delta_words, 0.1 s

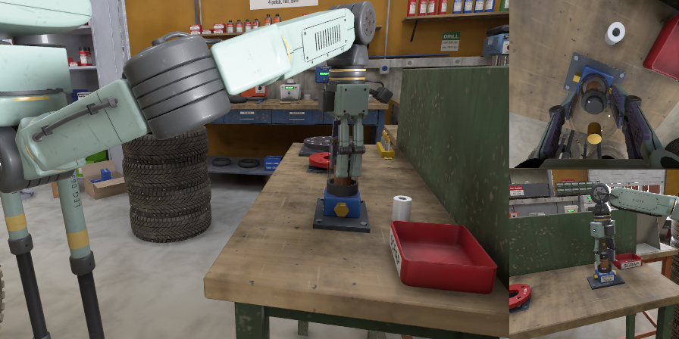R 162 169 643, -1 100 0, 13 0 -99, 56. Camera 1157, -1 27 96, 100 2 0

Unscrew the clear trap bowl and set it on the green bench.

R right 4 away 2 ccw 28 tipright 1 close 6
